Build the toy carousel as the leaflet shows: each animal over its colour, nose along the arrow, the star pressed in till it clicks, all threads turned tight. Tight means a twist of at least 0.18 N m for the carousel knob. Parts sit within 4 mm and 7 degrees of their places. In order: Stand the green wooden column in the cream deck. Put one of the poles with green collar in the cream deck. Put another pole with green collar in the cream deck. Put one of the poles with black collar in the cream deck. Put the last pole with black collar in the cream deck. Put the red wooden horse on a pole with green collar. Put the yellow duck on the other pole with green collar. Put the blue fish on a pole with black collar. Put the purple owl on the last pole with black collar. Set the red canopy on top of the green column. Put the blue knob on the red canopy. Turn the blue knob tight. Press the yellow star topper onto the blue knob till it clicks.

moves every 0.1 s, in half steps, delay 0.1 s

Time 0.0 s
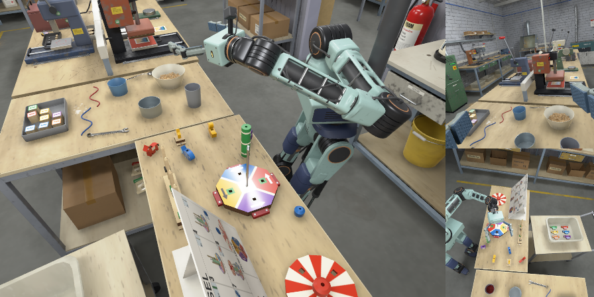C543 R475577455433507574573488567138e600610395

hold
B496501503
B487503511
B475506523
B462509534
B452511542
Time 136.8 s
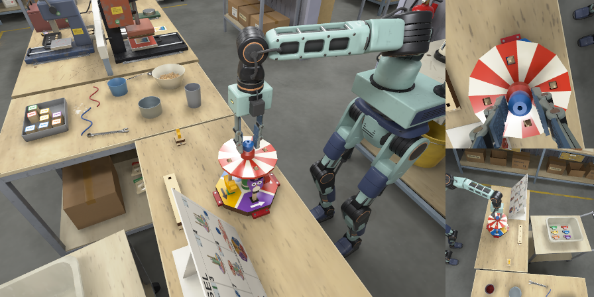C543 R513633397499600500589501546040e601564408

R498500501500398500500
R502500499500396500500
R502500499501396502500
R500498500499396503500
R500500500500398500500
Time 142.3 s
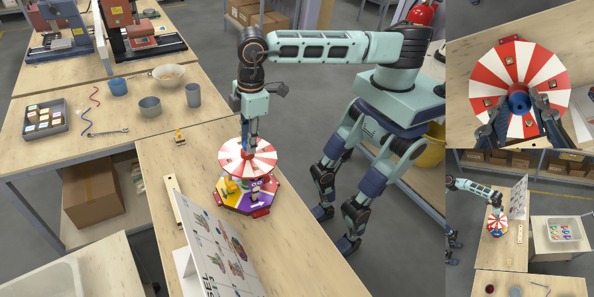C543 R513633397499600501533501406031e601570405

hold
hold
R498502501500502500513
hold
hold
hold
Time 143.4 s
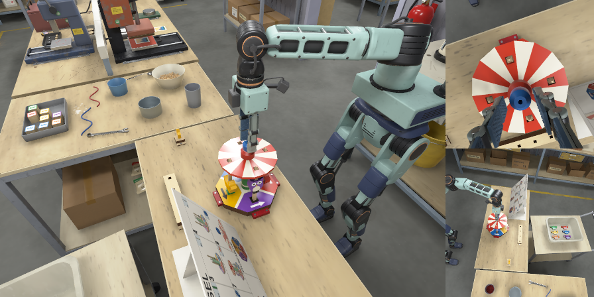C543 R513628397499600501531501405044e600568406

R501436502
R502452499
R500468500
R498480501
R500492500
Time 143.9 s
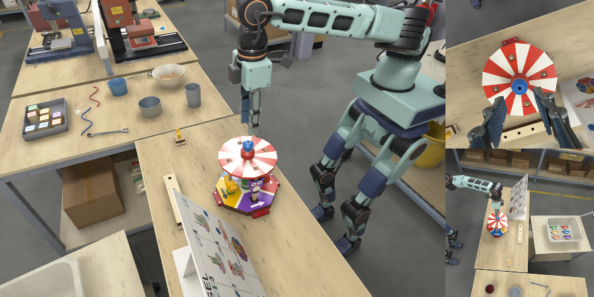C543 R513613397499600501531501405044e598562411

hold
hold
R500500500 B501501500
B505505500
B509510500
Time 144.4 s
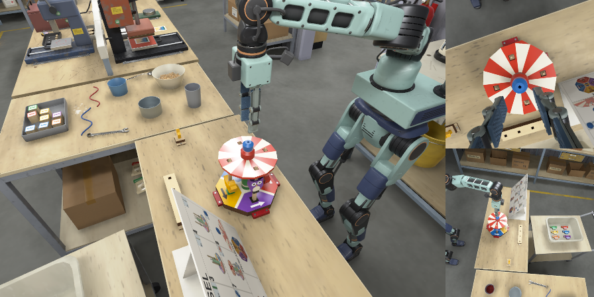C543 R513612397499600500531501405044e598561411

B514516500
B518522499
B522526499
B525530500
B527532500
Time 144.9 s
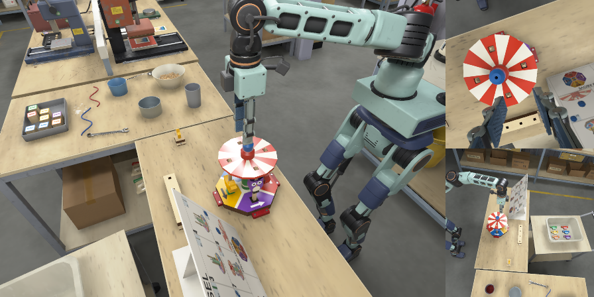C543 R508612383499600500531501405044e594561399

B528534499
B529535499
B530536499
B530536500
B528534500
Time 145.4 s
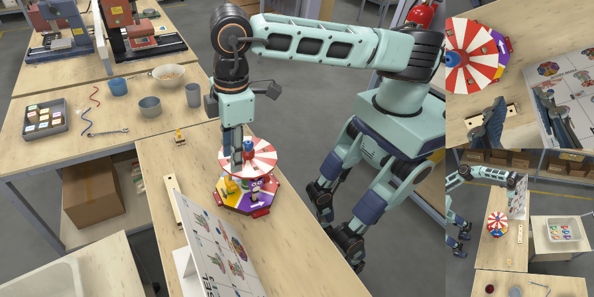C543 R499612358499600501531501405044e584561372

B526531499
B523528499
B521524500
B517520500
B512515500
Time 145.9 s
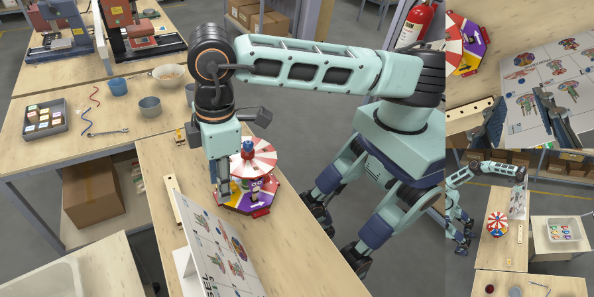C543 R493612340499600501531501405044e578561354

B507509499
hold
hold
hold
hold
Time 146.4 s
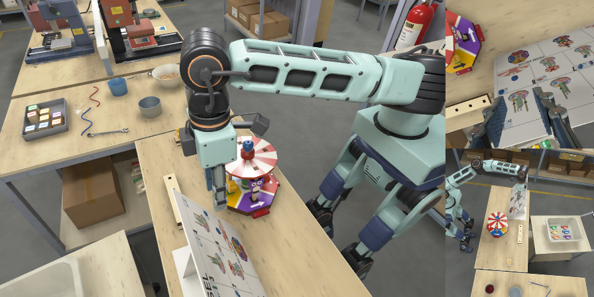C543 R492612338499600501531501405044e577561351

hold
R502500521501492497500
R505500545503484492500
R505500567504478487500
R504500583507472483500
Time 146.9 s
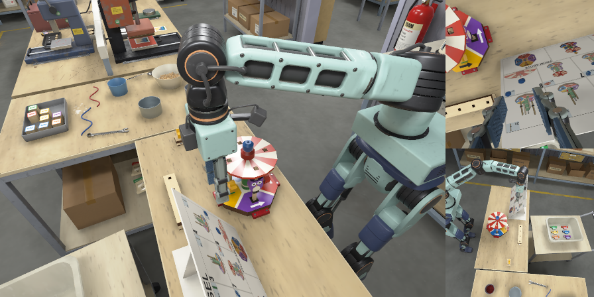C543 R493612346505600503540501409044e575561353

R504502592508468485500
R505504594510466484500
R501508591512468483500e472502530
R494514590512468485500e471502531
R487520589513466487500e471512526
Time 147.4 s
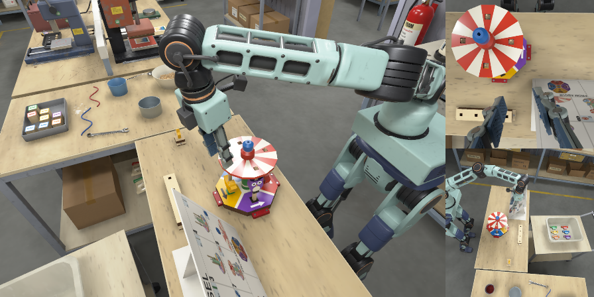C543 R493613369516598514564500423044e569561359

R482528588513466487500e471522523
R476534586516466487500
R473540583517468489500
R467546582517468489500
R462550580516466492500
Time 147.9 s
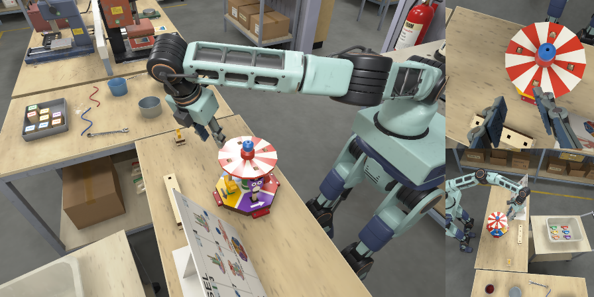C543 R487622393521592533584500446044e560567366

R458552582517466494500
R459552579517468494497
R457556580520466495500
R456556581521466496500
R458552577520466499500
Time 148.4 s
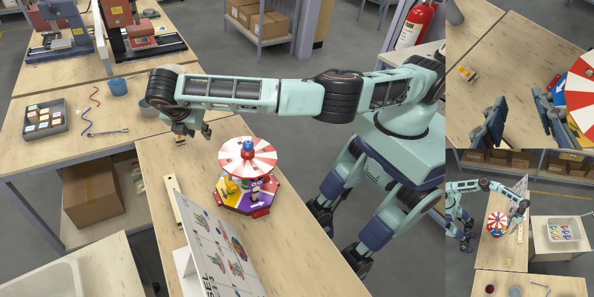C543 R475638417513582555598499478041e553581370

R457554580518466500500
R457554580518466500500
R456554581521466501500
R456554581520466503500
R458552577518468504500
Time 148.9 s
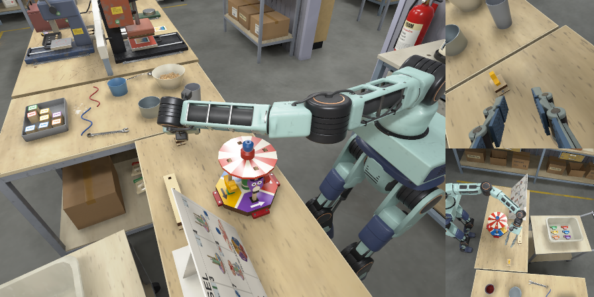C543 R463653439494571570599498510041e552594369

R461550573519468506500
R461548569517470507497
R469536554514476506500
R479524538509484504500
R487516522506488504500
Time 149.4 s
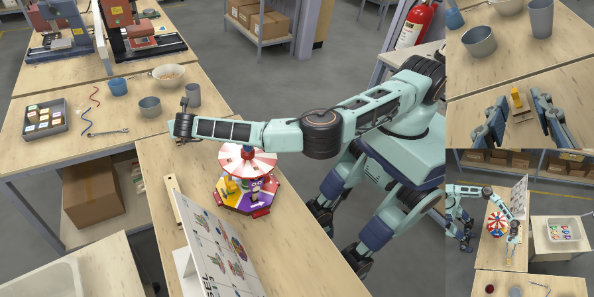C543 R454663454476561575595498532038e551603370

R491510513504492503500
R496506504
hold
R500500500
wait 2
R495516507501500502500
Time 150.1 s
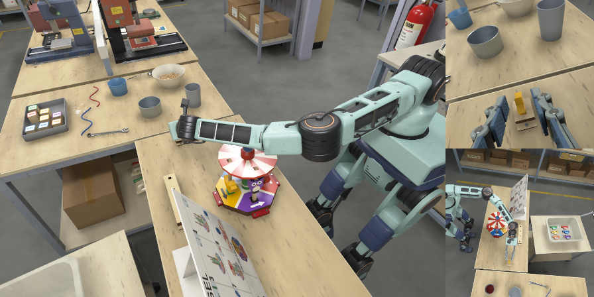C543 R453665457472559575593499536038e551605370

R489532514
R489540519
R491532518499498503462e493514517
R495522512e493506513
R497514508500500500500
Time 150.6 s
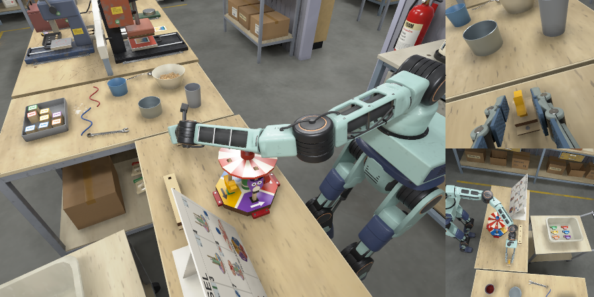C543 R451672460471559575593500536036e550610374

R497508504
hold
hold
R500480500
R504458496
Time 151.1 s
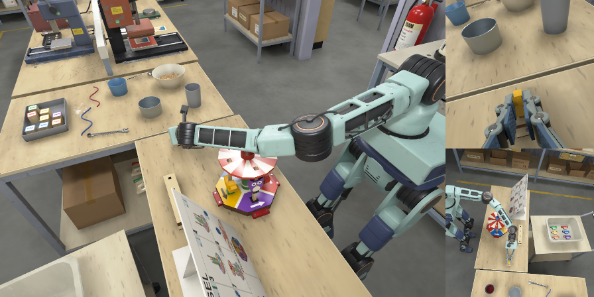C543 R450674461471559576593500536011e549610376

R518440482
R536438464
R551440445
R561446435
R566446431
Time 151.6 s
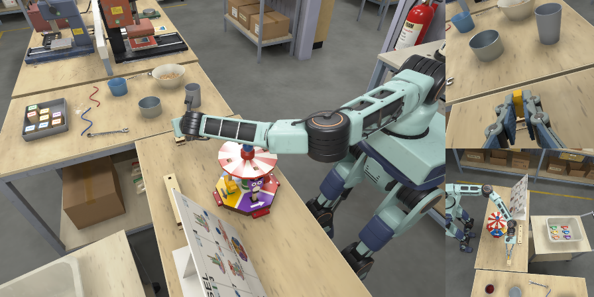C543 R457660454470559575593500537011e555600364

R567446433e562452433
R567446433e565458438
R569448432e570480440
R566446431e574490442
R564446432e575488449
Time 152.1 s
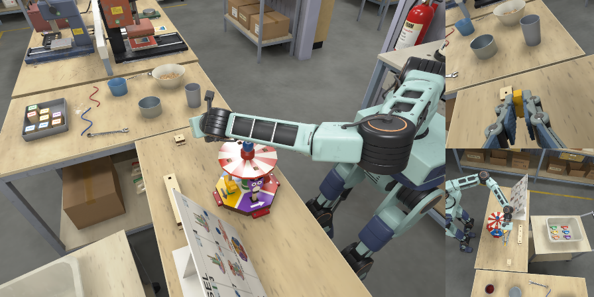C543 R475645436470559575593501537011e574590345

R564446432501502497500
R567448433
R566446431
R566444431
R566444431e579494474
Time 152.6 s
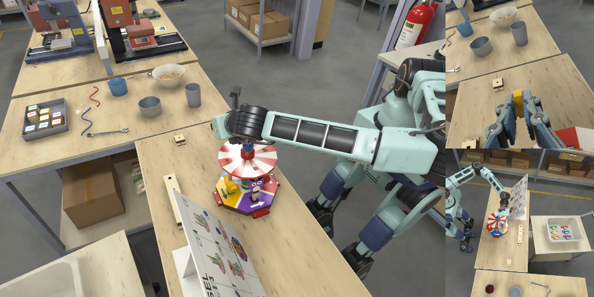C543 R495629415470559575593500537011e600583331

R565446434e576506477
R561450438e570504483
R554456443e559502488
R539482458e543506492
R522508473
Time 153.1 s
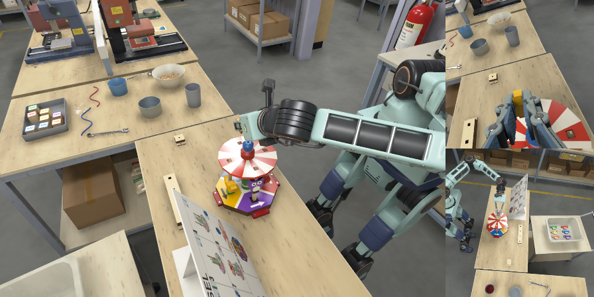C543 R511617399470559575593500537011e618584327

R510520488
R503516496
R499508498
hold
hold
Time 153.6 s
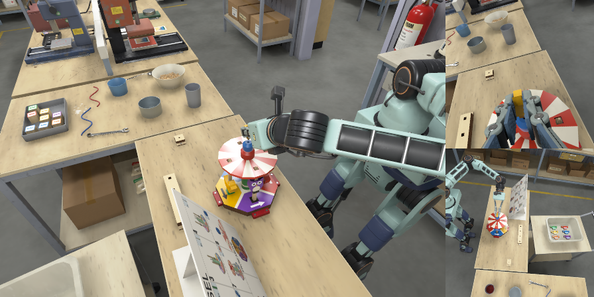C543 R513620396471559576593500536011e619586326

R500500500
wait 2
R501502497
R500504496501498502500
R500504496
R502504499
R501508502
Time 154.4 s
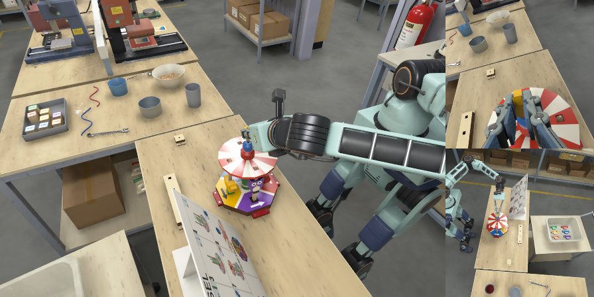C543 R513621395470558575593501537011e620587326

R500510500
R500506500
R500502500
hold
hold
R500506500
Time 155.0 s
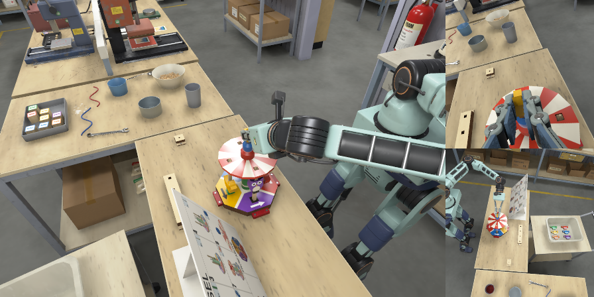C543 R513622395470558575593500537011e620587326

R500512500
R500516500
R500518500498500501500
R500524500
R500528500
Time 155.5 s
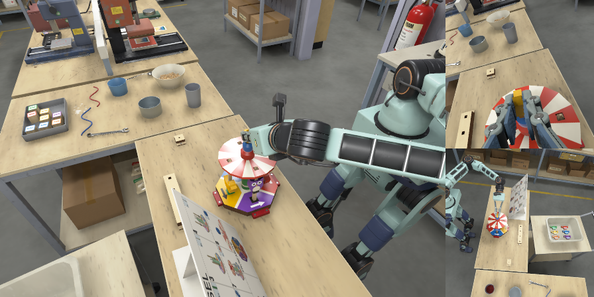C543 R514623395469557576593502537011e621589326

hold
hold
R498518501
R498510501
R500502500
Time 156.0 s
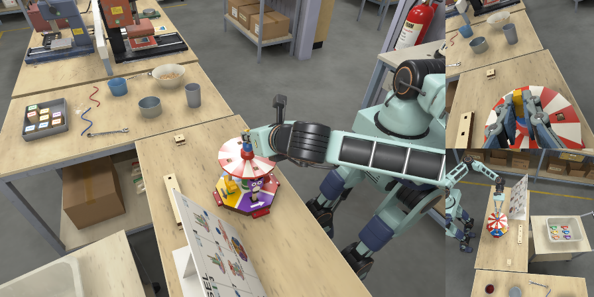C543 R514624395469557576593501537011e621590326

R500496500
hold
hold
hold
R500496500500500500517
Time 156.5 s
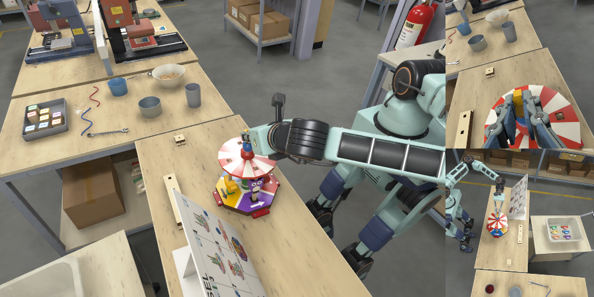C543 R513624395470558575593501537011e620588326

hold
hold
hold
hold
hold
R503492492
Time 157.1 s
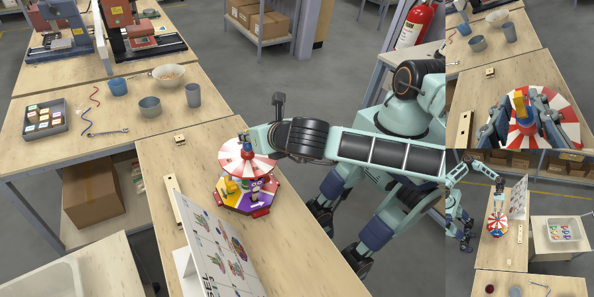C543 R513623395470558575593501537028e620588326

R509478478
R514460461500500500506
R517446453
R518438451500500500526
R517430453e507492501
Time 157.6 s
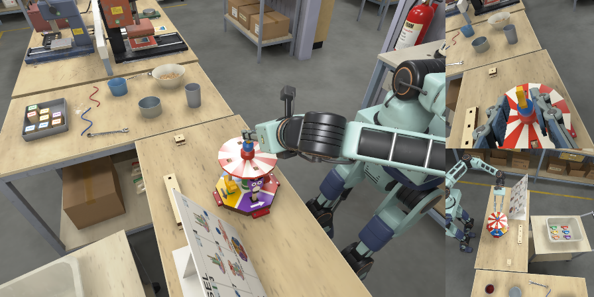C543 R517611386469558575593501537042e625584326

R514436461500500500525e504500500
R511450472
R507464483500500500504
R504478489
R501490493
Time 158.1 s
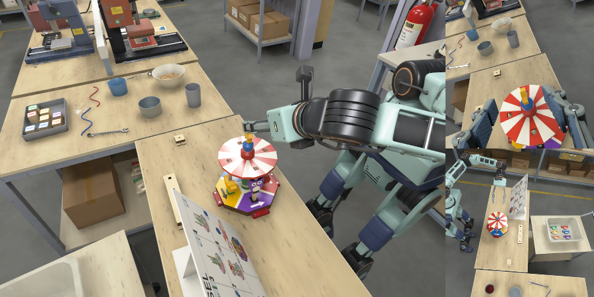C543 R520599379469558575593501537070e626582326

hold
hold
hold
R500500500
hold
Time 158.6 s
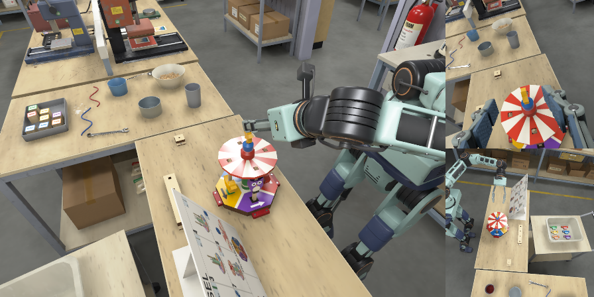C543 R520599378469558575593501537070e626582326

hold
hold
hold
hold
hold
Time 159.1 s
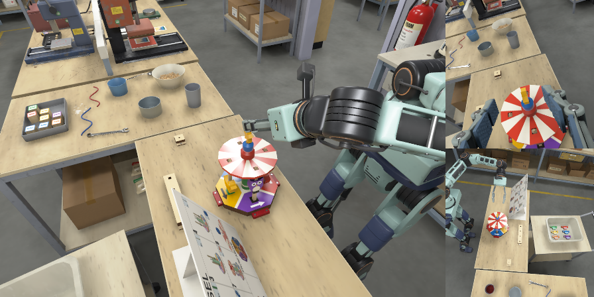C543 R520598378469558575593501537070e626582326

done
